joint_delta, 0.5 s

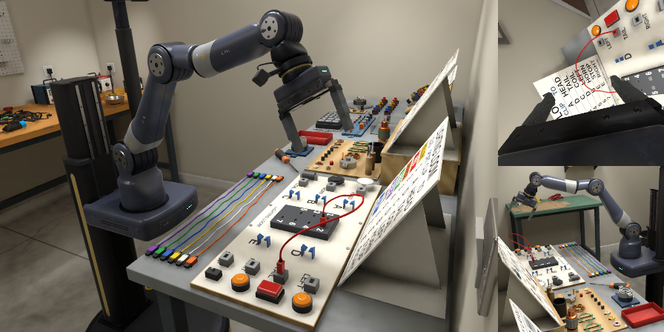R joints 8 43 31 -10 77 -86, 714 -130 296, 46 -23 -86, -85 16 -50, 110. Torso joints 440. Base. Camera 924 -781 511, -46 81 -37, 88 48 -6

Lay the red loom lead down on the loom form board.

R466489627408326528455 B500500500
